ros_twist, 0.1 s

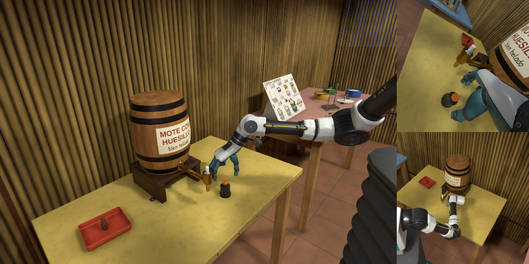R 457 -411 97, 0 0 -100, 92 39 0, 74, tips 15 2 125, 24 91 126, 7 91 125, -10 41 66, -21 39 60. Base. Camera 414 359 621, 17 -90 -40, -99 -16 -5

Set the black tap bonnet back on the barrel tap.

twist: {linear: {x: 0.003, y: -0.001, z: -0.015}, angular: {x: 0.01, y: 0.00, z: 0.06}}
gripper: {position: 0.074}
thumb: {thumb_x: 0.000, thumb_y: 0.000, thumb_z: 0.000}
index: {index_x: 0.000, index_y: 0.000, index_z: 0.000}
middle: {middle_x: 0.000, middle_y: 0.000, middle_z: 0.000}
ring: {ring_x: 0.000, ring_y: 0.000, ring_z: 0.000}
little: {little_x: 0.000, little_y: 0.000, little_z: 0.000}
cmd_vel: {linear: {x: 0.000, y: 0.000}, angular: {z: 0.00}}
